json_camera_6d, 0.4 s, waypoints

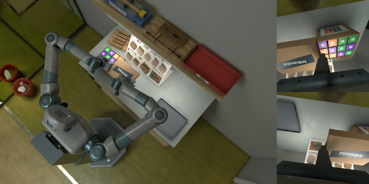R -35 -78 1579, 39 -10 92, -73 -64 24, 0. L -202 -223 1633, 38 -11 92, -73 -64 23, 0. Base. Camera 1723, -5 -28 -96
{"right": {"position": [-0.035, -0.078, 1.579], "rotation": [-0.566, 0.759, 0.323, -0.728, -0.644, 0.237], "gripper": 0.000}, "left": {"position": [-0.202, -0.223, 1.633], "rotation": [-0.568, 0.757, 0.322, -0.730, -0.645, 0.228], "gripper": 0.000}, "base": [0.000, 0.000, 0.000]}

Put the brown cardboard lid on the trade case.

{"right": {"position": [-0.089, -0.154, 1.576], "rotation": [-0.553, 0.771, 0.317, -0.742, -0.628, 0.234], "gripper": 0.000}, "left": {"position": [-0.254, -0.293, 1.630], "rotation": [-0.554, 0.770, 0.315, -0.739, -0.630, 0.239], "gripper": 0.000}, "base": [0.000, 0.000, 0.000]}
